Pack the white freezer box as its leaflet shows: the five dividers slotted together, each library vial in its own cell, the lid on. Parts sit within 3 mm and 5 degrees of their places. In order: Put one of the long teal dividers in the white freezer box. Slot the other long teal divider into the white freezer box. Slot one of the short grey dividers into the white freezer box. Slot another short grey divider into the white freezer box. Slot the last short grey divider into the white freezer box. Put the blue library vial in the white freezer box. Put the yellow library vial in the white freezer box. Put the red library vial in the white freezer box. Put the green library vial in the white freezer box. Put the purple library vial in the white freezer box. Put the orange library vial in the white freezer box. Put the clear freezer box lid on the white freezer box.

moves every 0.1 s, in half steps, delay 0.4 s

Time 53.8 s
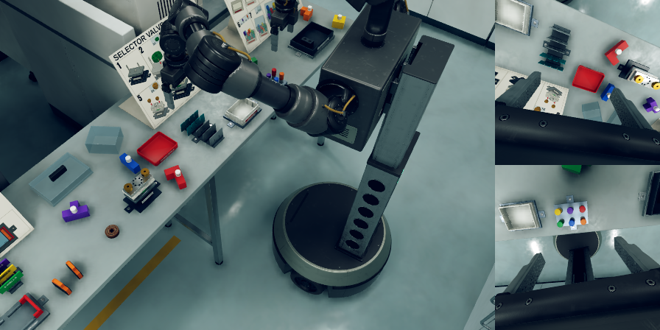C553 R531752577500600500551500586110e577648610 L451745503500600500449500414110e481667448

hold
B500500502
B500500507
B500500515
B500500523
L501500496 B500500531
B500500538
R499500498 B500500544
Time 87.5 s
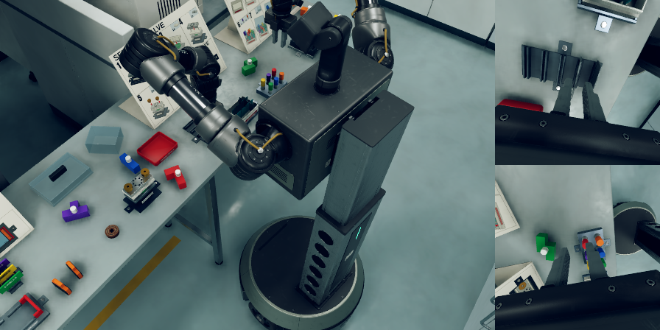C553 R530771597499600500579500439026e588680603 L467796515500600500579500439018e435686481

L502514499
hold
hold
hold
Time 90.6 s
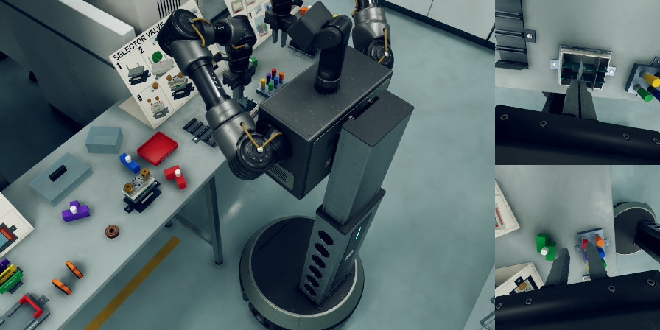C553 R530771597500600500579500439026e588680603 L495786543499600500563500578001e458687502

L500498500
hold
L500504500
L499514498
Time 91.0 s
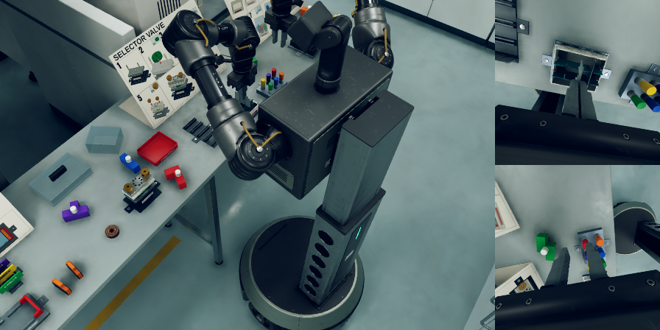C553 R530771597500600500579500439026e588680603 L496788544500600500561500580001e458689504

L499522498
L500526500
L500526500
L500526500
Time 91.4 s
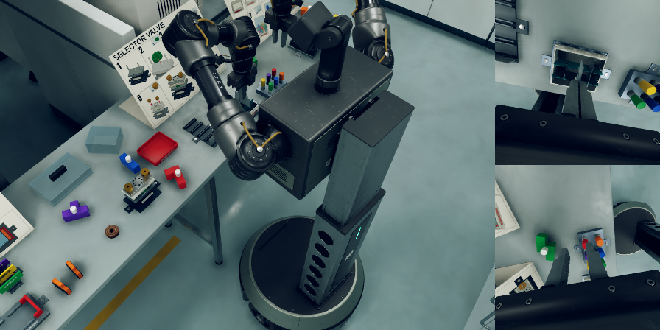C553 R530771597500600500579500439026e588680603 L496789544500600500561500579001e458690504

L500528500
L500528500
L499526498
L500518500
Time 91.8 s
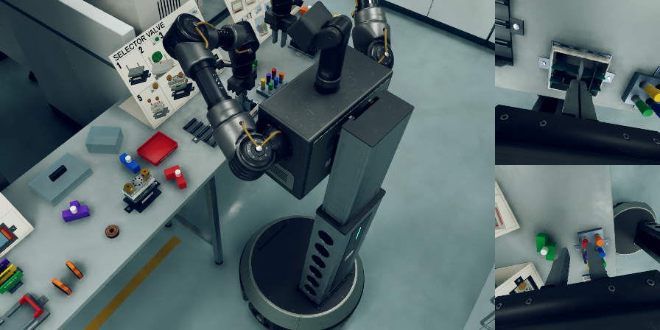C553 R530771597500600500579500439026e588680603 L496794544500600500561500579001e458694505

L500512500
hold
hold
hold
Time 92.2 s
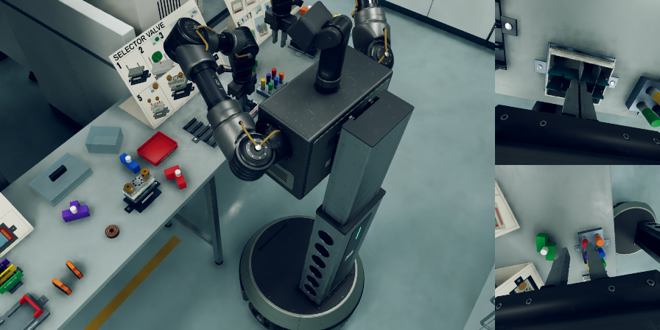C553 R530771597500600500579500439026e588680603 L496799544500600500561500579001e458697507

L500502500500500500517
hold
hold
hold
hold
